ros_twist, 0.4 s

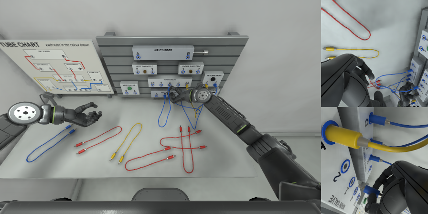R 612 -38 153, 52 82 22, 0 26 -97, 2, tips 14 29 90, 15 48 91, 5 38 53, -9 36 47, -18 35 43. L 428 245 222, 47 -88 3, 5 7 100, 15, tips 14 -21 91, 14 -59 92, 5 -37 62, -9 -34 55, -18 -33 50. Base. Head 0 52. Camera 129 1 613, 62 0 -78, 0 -100 0

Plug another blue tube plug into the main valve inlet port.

right_twist: {linear: {x: 0.018, y: -0.006, z: -0.002}, angular: {x: 0.00, y: 0.00, z: 0.00}}
right_gripper: {position: 0.000}
right_thumb: {thumb_x: 0.000, thumb_y: 0.000, thumb_z: 0.000}
right_index: {index_x: 0.000, index_y: 0.000, index_z: 0.000}
right_middle: {middle_x: 0.000, middle_y: 0.000, middle_z: 0.000}
right_ring: {ring_x: 0.000, ring_y: 0.000, ring_z: 0.000}
right_little: {little_x: 0.000, little_y: 0.000, little_z: 0.000}
left_twist: {linear: {x: 0.000, y: 0.000, z: 0.000}, angular: {x: 0.00, y: 0.00, z: 0.00}}
left_gripper: {position: 0.015}
left_thumb: {thumb_x: 0.000, thumb_y: 0.000, thumb_z: 0.000}
left_index: {index_x: 0.000, index_y: 0.000, index_z: 0.000}
left_middle: {middle_x: 0.000, middle_y: 0.000, middle_z: 0.000}
left_ring: {ring_x: 0.000, ring_y: 0.000, ring_z: 0.000}
left_little: {little_x: 0.000, little_y: 0.000, little_z: 0.000}
cmd_vel: {linear: {x: 0.000, y: 0.000}, angular: {z: 0.000}}
head: {pan: 0.00, tilt: 0.00}
